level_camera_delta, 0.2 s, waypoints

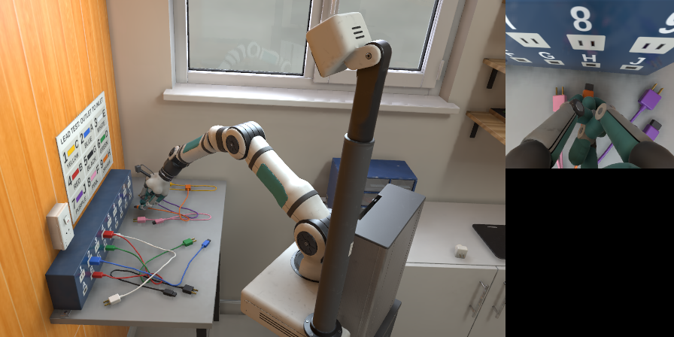R -387 905 1322, -60 79 -14, 57 55 61, 11, tips 0 24 108, -23 9 82, 6 7 141, 4 -7 129, -14 -10 146. Base. Camera 944, 3 48 88, 100 -5 0

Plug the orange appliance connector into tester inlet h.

R496498502496495501508t500504492i503498512m485486483r505496493l515513489 B500500500
